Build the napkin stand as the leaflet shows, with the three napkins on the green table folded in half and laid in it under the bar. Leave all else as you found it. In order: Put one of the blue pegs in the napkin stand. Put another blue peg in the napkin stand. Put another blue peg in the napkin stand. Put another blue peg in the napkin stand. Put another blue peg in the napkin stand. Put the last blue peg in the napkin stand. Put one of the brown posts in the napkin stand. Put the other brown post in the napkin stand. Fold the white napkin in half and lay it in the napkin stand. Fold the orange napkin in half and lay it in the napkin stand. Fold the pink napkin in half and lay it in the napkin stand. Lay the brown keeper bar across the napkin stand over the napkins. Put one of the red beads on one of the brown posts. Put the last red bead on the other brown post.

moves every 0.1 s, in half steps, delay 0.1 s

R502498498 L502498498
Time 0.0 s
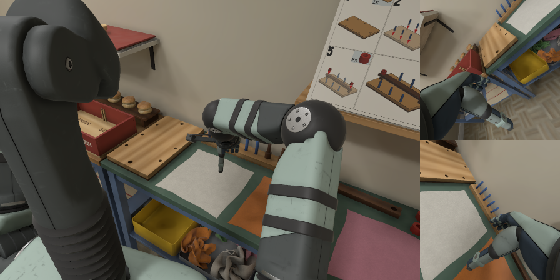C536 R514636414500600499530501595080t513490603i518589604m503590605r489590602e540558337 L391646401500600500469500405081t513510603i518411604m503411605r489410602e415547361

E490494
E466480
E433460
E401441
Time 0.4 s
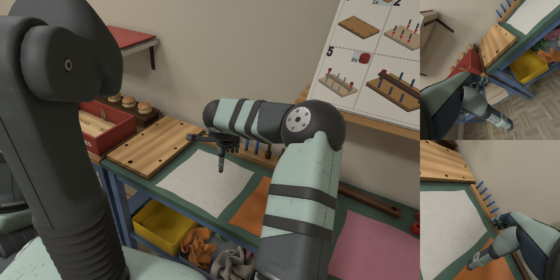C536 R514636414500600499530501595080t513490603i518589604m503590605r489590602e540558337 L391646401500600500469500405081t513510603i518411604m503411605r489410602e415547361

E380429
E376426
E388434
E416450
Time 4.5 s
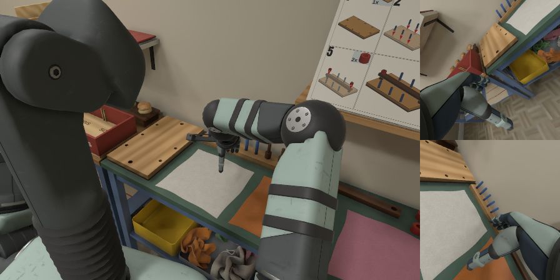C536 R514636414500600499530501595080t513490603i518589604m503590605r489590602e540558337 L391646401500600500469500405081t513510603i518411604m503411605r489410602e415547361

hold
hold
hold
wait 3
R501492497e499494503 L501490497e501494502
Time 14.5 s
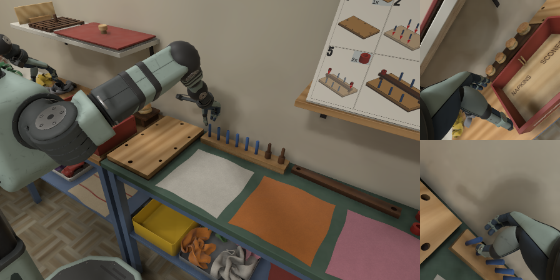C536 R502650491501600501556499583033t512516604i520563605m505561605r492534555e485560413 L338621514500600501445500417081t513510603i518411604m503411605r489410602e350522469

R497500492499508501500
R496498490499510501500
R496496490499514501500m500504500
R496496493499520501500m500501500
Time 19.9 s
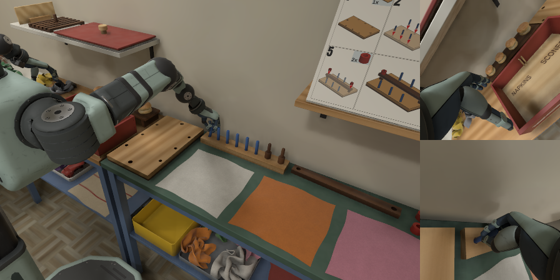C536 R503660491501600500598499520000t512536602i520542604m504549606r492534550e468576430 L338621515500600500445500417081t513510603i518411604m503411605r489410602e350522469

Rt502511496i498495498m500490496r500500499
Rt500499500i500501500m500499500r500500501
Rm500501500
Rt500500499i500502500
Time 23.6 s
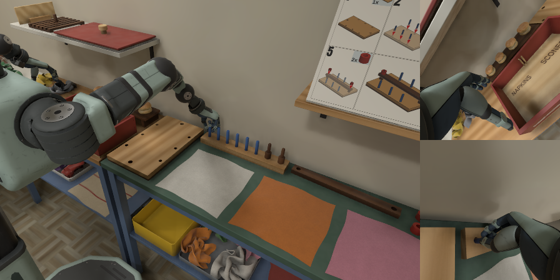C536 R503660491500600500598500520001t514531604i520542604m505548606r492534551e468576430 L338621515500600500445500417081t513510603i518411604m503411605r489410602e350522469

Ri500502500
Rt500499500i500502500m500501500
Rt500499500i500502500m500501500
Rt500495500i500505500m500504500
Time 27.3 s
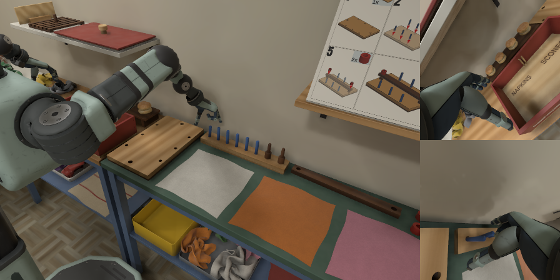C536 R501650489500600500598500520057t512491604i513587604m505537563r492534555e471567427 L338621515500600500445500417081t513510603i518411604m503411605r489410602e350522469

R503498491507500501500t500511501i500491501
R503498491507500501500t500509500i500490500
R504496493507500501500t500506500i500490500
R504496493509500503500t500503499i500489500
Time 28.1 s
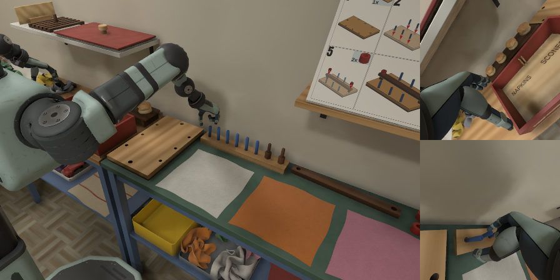C536 R503649487498599511598500520027t513509604i512562605m505537562r492534555e478564421 L338621515500600500445500417081t513510603i518411604m503411605r489410602e350522469

R501498493507500501500t500501500
R503498491507500501500t500504500i501492499m500500499r500500499
R503498491509500503500t500501500i500499500m501500500r500501500
R504498493509500503500t500505500m500500501r500500501
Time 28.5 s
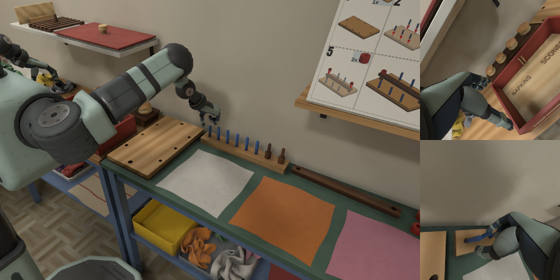C536 R503649486496599517598500520019t513515605i513557605m505536562r492534555e481563418 L338621515500600500445500417081t513510603i518411604m503411605r489410602e350522469

R503502494507500501500t500501500i500501500m500500501r500500501
R501508496506500500500t500506499i500494499m500500499r500500499
R501512499t500501500i500501500m500500499r500500499
R500514500t500503500i500499500
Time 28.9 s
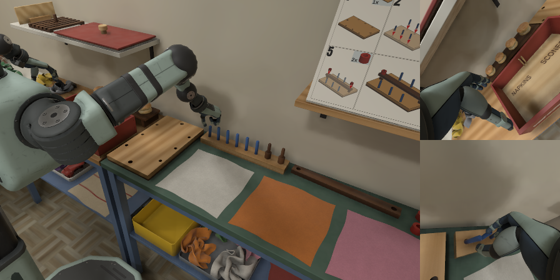C536 R504651486496598521598500520015t513519604i513556605m506536562r492534555e482564417 L339621515500600500445500417081t513510603i518411604m503411605r489410602e350522469

R500516500t500500501i500503500m500500501r500500501
R500516500t500501500i500502500e501520504
R499514501
R500512500
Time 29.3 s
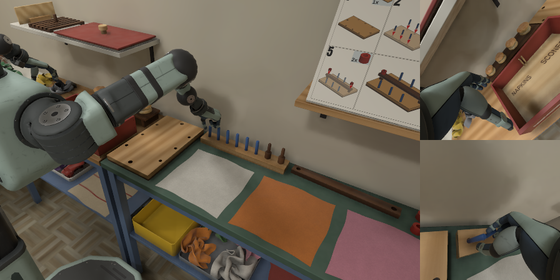C536 R503655487496598521598500520016t513519605i513559605m506536563r492534556e482567418 L338621515500600500445500417081t513510603i518411604m503411605r489410602e350522469

R500510500
R499508499
R499504499
hold
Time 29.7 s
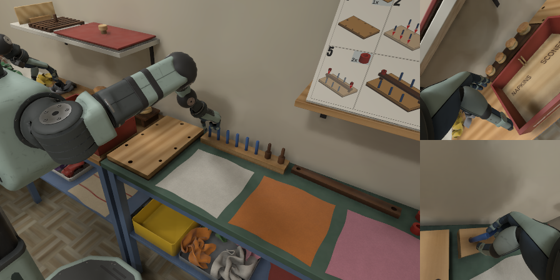C536 R503657487496598521598500520016t513519604i513560605m506536563r492534556e482569419 L338621515500600500445500417081t513510603i518411604m503411605r489410602e350522469

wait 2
R499500499t500503500i500498500
R499500501t500505500i500497500
R499500501i500497500
Rt500504500i500497500
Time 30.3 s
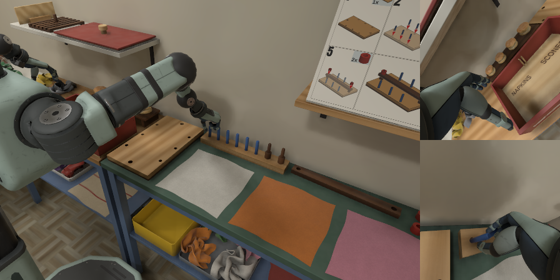C536 R503657488496598521598500520011t513523604i513557605m506536563r492534556e482569419 L338621515500600500445500417081t513510603i518411604m503411605r489410602e350522469

Rt500504500i500497500
Ri500497500
Rt500504500i500497500
Rt500504500i500497500
Rt500504500i500496500
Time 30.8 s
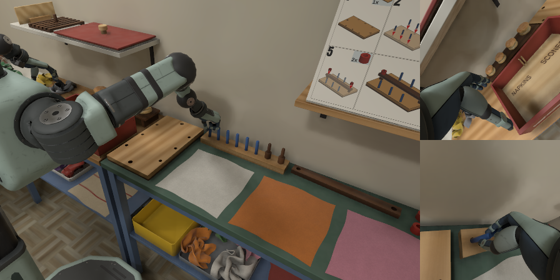C536 R503657488496598521598500520003t513529604i513553605m506536563r492534556e482569419 L338621515500600500445500417081t513510603i518411604m503411605r489410602e350522469

Rt499504500
hold
Rt500506498i501494498m500500499r500500499
Rt502513495i502487496m500500497r500500497
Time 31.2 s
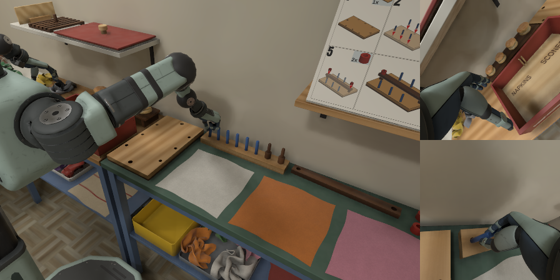C536 R503657488496598521598500520001t513531605i513552605m506536563r492534556e482569419 L338621515500600500445500417081t513510603i518411604m503411605r489410602e350522469

Rt502518492i503482493
Rm500500497
Rt502518492i503481492m500500497r500500498
Rt502518492r500500498
R499494496t502519492m500500497r500500498
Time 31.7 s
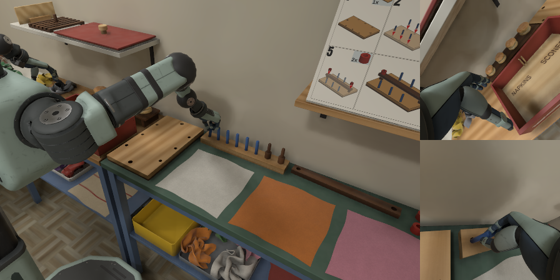C536 R503657488496598521598500520000t513532604i513551605m506537558r492534552e482569419 L339621515500600500445500417081t513510603i518411604m503411605r489410602e350522469

R500486494i504480491r500500498
R501478493m500500497r500500498
R500470492r500500498
R499462490
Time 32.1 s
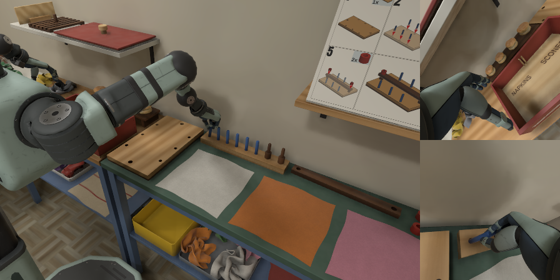C536 R503654487496598521598500520000t513532604i513550605m506537555r492534550e482566418 L339621515500600500445500417081t513510603i518411604m503411605r489410602e350522469

R497456492500498500500m500501498r500501498
R484464499499490499500
R469476506497482497500
R459486513496478496500
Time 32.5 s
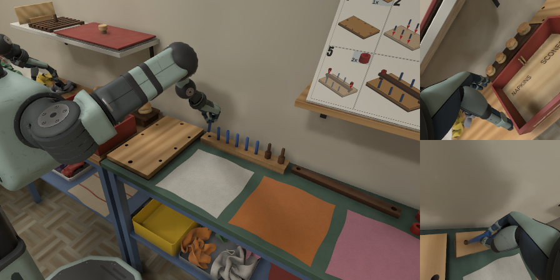C536 R501646487495598520597499525000t513532604i513550605m506538553r492535548e482560416 L339621514500600500445500417081t513510603i518411604m503411605r489410602e350522469

R455492517496476496500r500501499
R453496519494474497500
R453496519497474497500
R453496519497474497500
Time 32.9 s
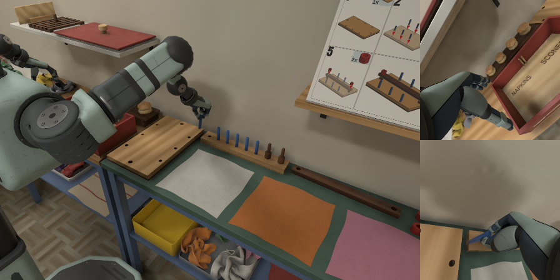C536 R491644491495599515590498543000t513532604i513550605m506538553r492536547e479558418 L338621515500600500445500417081t513510603i518411604m503411605r489410602e350522469

R453496519496474496500
R455496517496476496500
R452496517497476497500
R453496519496474499500e486502511
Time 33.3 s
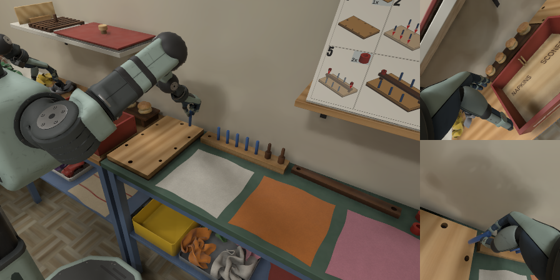C536 R481644495495599511580497560000t513532604i513550605m506538553r492536547e475557421 L338621515500600500445500417081t513510603i518411604m503411605r489410602e350522469

R455496517494474497500e486504511
R456496516496474496500
R453494519497474497500
R453494519497476497500
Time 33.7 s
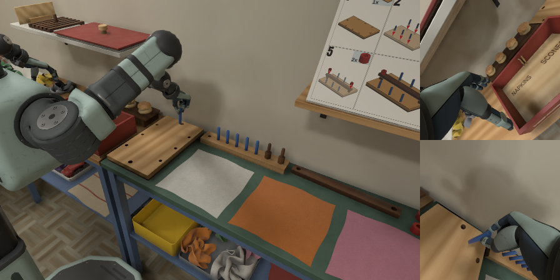C536 R470643500496600507566498575000t513532604i513550605m506538553r492536547e471556424 L338621515500600500445500417081t513510603i518411604m503411605r489410602e350522469

R452496517496476496500
R453496516496474496500
R455496517497474497500
R458496517497476497500
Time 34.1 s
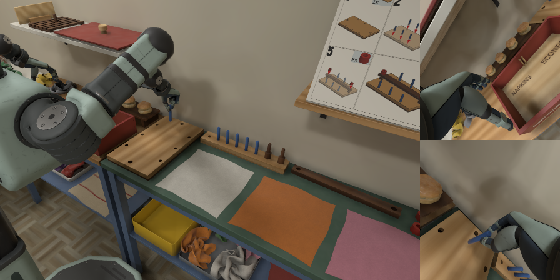C536 R460643504498600503551499586000t513532604i513550605m506538553r492536547e466556427 L338621515500600500445500417081t513510603i518411604m503411605r489410602e350522469

R456498516497478497500
R459504516497482497500
R463510514499486499500
R470514513500490500500
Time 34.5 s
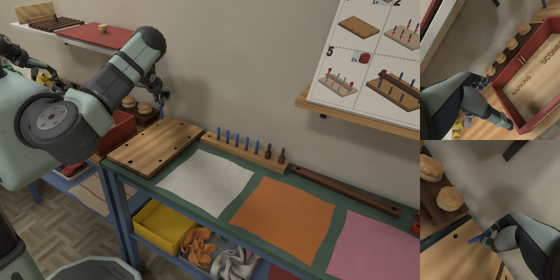C536 R450643508500600500537500593000t513532604i513550605m506538553r492536547e461557430 L338621515500600500445500417081t513510603i518411604m503411605r489410602e350522469

R476516510500494500500
R482512507500496500500
R487508504
R494504500500498500500
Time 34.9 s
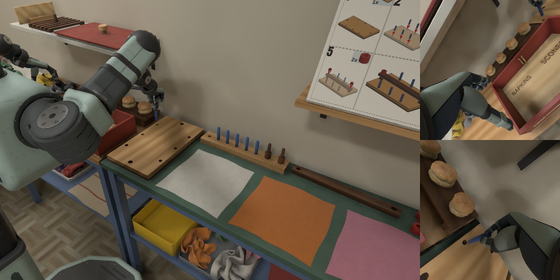C536 R445646511500600500532500595000t513532604i513550605m506538553r492536547e457560432 L338621515500600500445500417081t513510603i518411604m503411605r489410602e350522469

hold
Rt503519492
hold
hold
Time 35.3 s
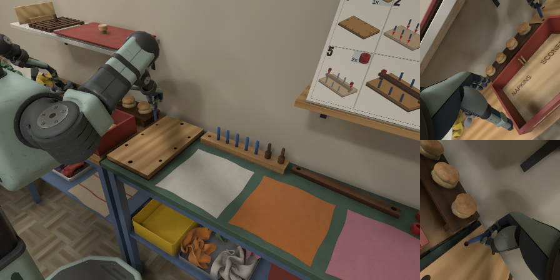C536 R445647511500600499532500595000t513532604i513550605m506538553r492536547e457560432 L338621515500600500445500417081t513510603i518411604m503411605r489410602e350522469

R501500496503500503500
R503504494
R504508493504500504500
R506510491507500504500
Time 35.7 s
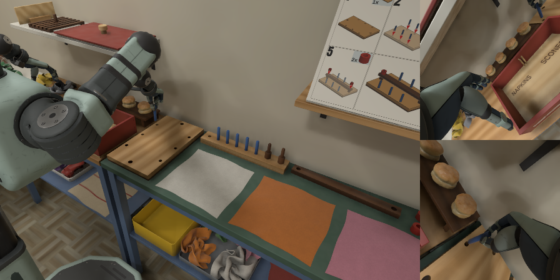C536 R445648511499600501531500595000t513532604i513550605m506538553r492536547e459561432 L338621515500600500445500417081t513510603i518411604m503411605r489410602e350522469

R506512491506500503500
R503510494503500503500
R503508497
R501506496501500501500
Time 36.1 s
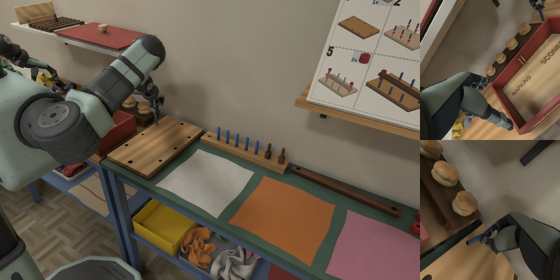C536 R446650510496600504532497595000t513532604i513550605m506538553r492536547e462562431 L338621515500600500445500417081t513510603i518411604m503411605r489410602e350522469

R500502497
hold
hold
hold
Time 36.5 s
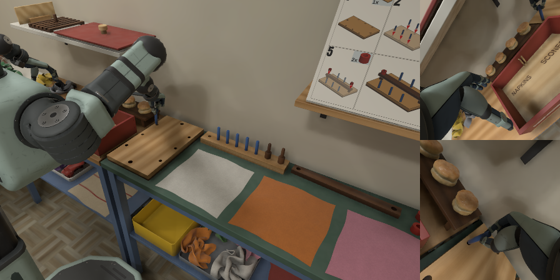C536 R446651510496600504532497595000t513532604i513550605m506538553r492536547e462563431 L338621515500600500445500417081t513510603i518411604m503411605r489410602e350522469

R500500497
R500504497
R500506497
R500506497
R501506496
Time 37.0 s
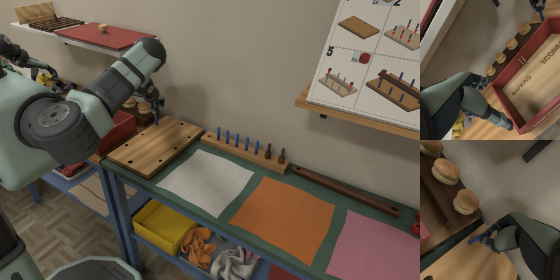C536 R446653510496600504532497595000t513532604i513550605m506538553r492536547e462564431 L338621515500600500445500417081t513510603i518411604m503411605r489410602e350522469

R501506496
R500506497
R500506497
R500506497
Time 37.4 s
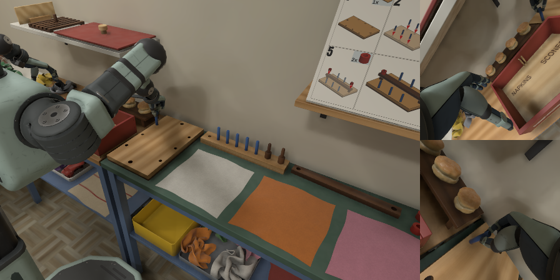C536 R446654510496600505532497595000t513532604i513550605m506538553r492536547e462565432 L338621515500600500445500417081t513510603i518411604m503411605r489410602e350522469

R500506497
R500506497
R501506496
R501504496
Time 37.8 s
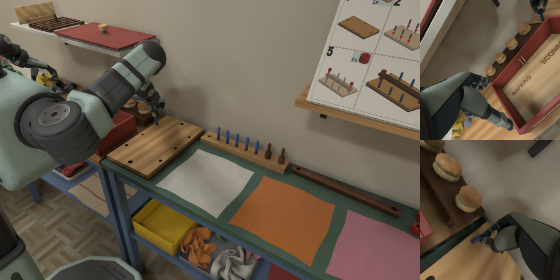C536 R446656510496600504532497595000t513532604i513550605m506538553r492536547e462566432 L338621515500600500445500417081t513510603i518411604m503411605r489410602e350522469

R501504499
R501506499
R500506497
R500506497
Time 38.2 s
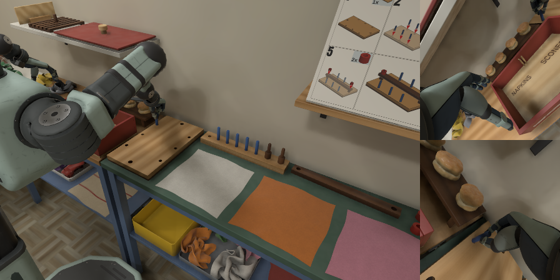C536 R446657510496600505532497595000t513532604i513550605m506538553r492536547e461567432 L338621515500600500445500417081t513510603i518411604m503411605r489410602e350522469

R501508496
hold
hold
R500504497
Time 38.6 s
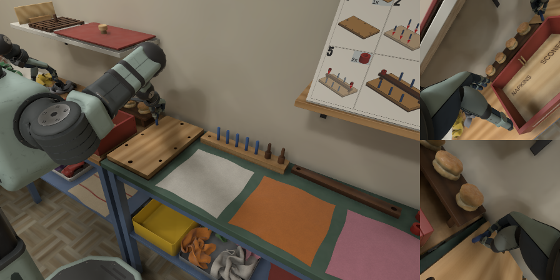C536 R446657510496600505532497595000t514532604i513550605m506538553r492536547e461567432 L338621514500600500445500417081t513510603i518411604m503411605r489410602e350522469

R500504494
hold
R497502497
R496500499
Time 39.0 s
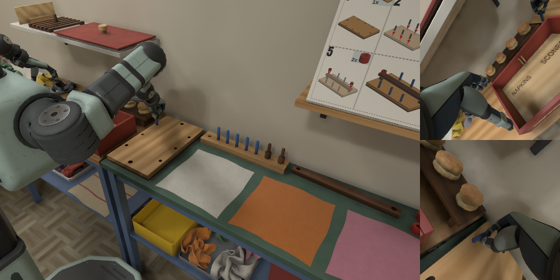C536 R446657510496600505532497595000t514532604i513550605m506538553r492536547e461567432 L338621515500600500445500417081t513510603i518411604m503411605r489410602e350522469

R499500499
R501498499
R500500500
R499502499t502516494i503484494
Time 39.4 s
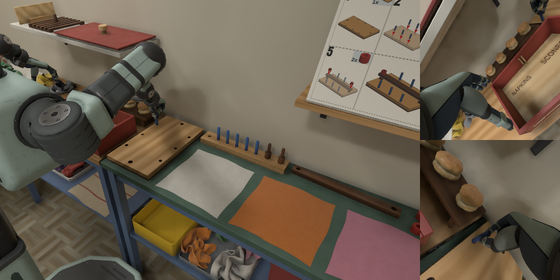C536 R446657511496600505532497595000t514532604i513550605m506538553r492536547e461567432 L338621515500600500445500417081t513510603i518411604m503411605r489410602e350522469

R500504497t501510497i501490497
R500506494t502512496i502487496
Rt502514495i502485494
R500506497t502516494i503483493
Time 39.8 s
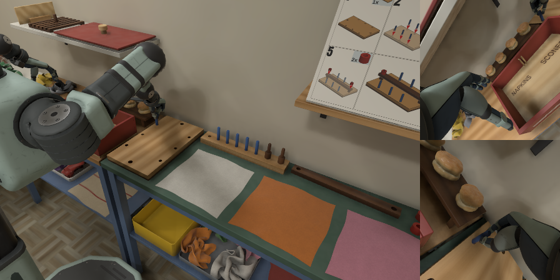C536 R446657511496600505532497595000t514532604i513550605m506538553r492536547e461567432 L338621514500600501445500417081t513510603i518411604m503411605r489410602e350522469

R503502497t502518493i504481492
R503502494t502519492
R501502493
R499500493i504481491
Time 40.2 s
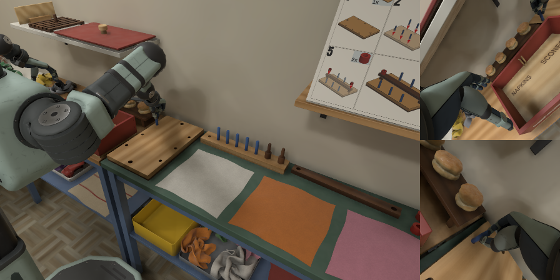C536 R446657510496600505532497595000t514533604i513550605m506538553r492536547e461567432 L338621515500600500445500417081t513510603i518411604m503411605r489410602e350522469

R500500494
R501502496
R497502497t501513494i502489495
R497504497t502515493i503487495
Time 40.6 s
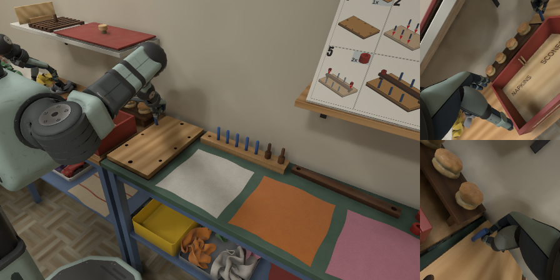C536 R447658510496600505532497595000t513537603i514544603m506538553r492536547e462567432 L339621515500600500445500417081t513510603i518411604m503411605r489410602e350522469

Rt499497502i499505503m499499510r500498509
R499502499t500499502i500502502
R500504497t500500502
R500506497t502506498i501493498m500500501r500500502
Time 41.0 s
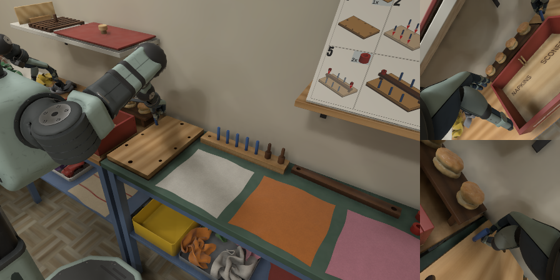C536 R446659510496600504532497595000t512535605i514547605m505536562r492534555e462567432 L338621515500600500445500417081t513510603i518411604m503411605r489410602e350522469

R501506499t502511496i501489496m500500497r500500497
R500506497t502508496i501492497r500500497
R500506497t502509496i502491496m500500497
R500506497t503509496i502490496m500500497r500500498
